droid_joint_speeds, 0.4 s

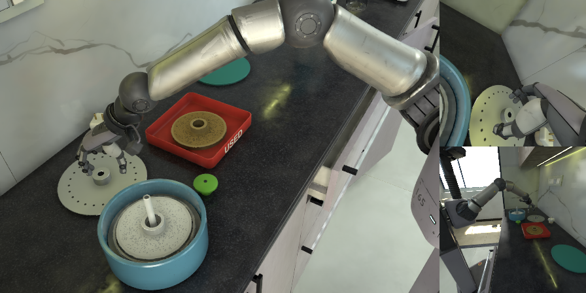R joints 128 8 4 68 -20 -25 16, 673 -197 919, 0 0 -100, 99 -12 0, 54, tips 13 6 105, 20 73 106, 5 72 105, -8 34 56. Torso joints 691. Base. Camera 467 378 1492, -3 -73 -68, -100 7 -3

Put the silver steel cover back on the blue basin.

[-0.32, 0.08, 0.04, -0.46, 0.04, -0.11, -0.08, 0.33, 0.000, 0.000, 0.000, 0.000, 0.000, 0.000, 0.000, 0.000, 0.000, 0.000, 0.000, 0.000, 0.000, 0.000, 0.000, 0.000]
